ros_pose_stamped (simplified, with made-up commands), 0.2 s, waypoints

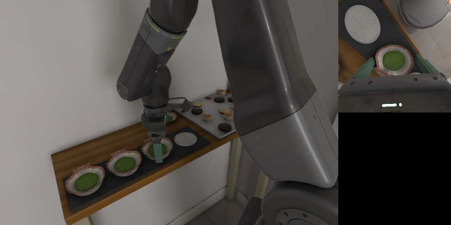R 453 -113 33, 0 0 -100, -59 81 1, 107. Base. Camera 104 265 443, 54 -68 -49, -80 -60 -6
pose: {position: {x: 0.4530, y: -0.1129, z: 0.0325}, orientation: {x: 0.310, y: -0.951, z: -0.003, w: 0.001}}
gripper: {position: 0.1071}
base: {forward: 0.0000, left: 0.0000, turn_left: 0.000}

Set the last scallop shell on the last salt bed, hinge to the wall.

pose: {position: {x: 0.4531, y: -0.1126, z: 0.0364}, orientation: {x: 0.310, y: -0.951, z: -0.003, w: 0.001}}
base: {forward: 0.0000, left: 0.0003, turn_left: 0.000}
